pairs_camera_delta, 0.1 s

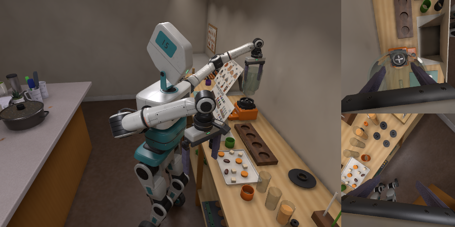R 114 185 797, 2 86 51, -83 30 -47, 128. L 602 -256 1569, 3 86 51, -99 8 -8, 90. Base. Camera 932, -2 -86 -51

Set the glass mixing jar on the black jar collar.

R: position x=-1 y=+1 z=+0 rotation rx=+0.0 ry=+0.0 rz=+0.0 | L: position x=-2 y=-11 z=-6 rotation rx=+0.4 ry=+0.1 rz=-0.2 grip=+15 | base forward=+0 left=+0 turn_left=+0.0
